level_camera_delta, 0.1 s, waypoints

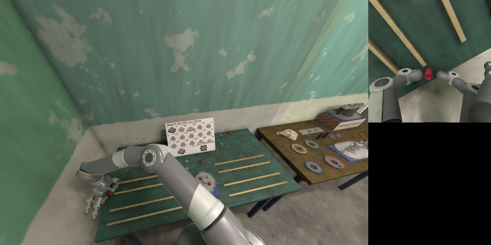R -468 854 339, 0 100 0, -43 0 -90, 30, tips 0 -27 158, 30 124 157, 0 25 160, -30 124 157. Base. Camera 864, 0 63 78, 100 0 0

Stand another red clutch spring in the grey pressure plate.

R500500500500500499486t500506500i500500500m500491500r500500501 B500500500
